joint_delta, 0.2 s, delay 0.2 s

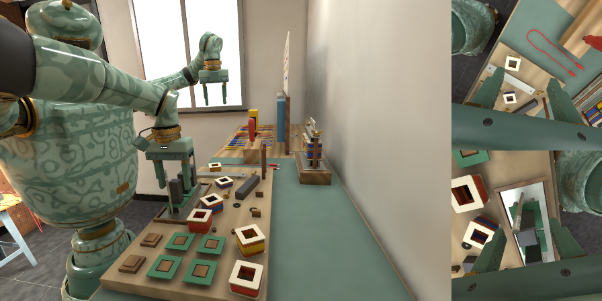R joints 115 29 -109 119 123 -88 22, 401 -92 110, 1 0 -100, -100 0 -1, 60. L joints 125 60 -89 112 161 -135 37, 419 291 286, 1 0 -100, 93 37 0, 60. Torso joints 295. Base. Camera 665 -562 348, -24 93 -29, 97 23 -7

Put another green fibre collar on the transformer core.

R572583540489622441425500 L500498500500500500501500 B500500500
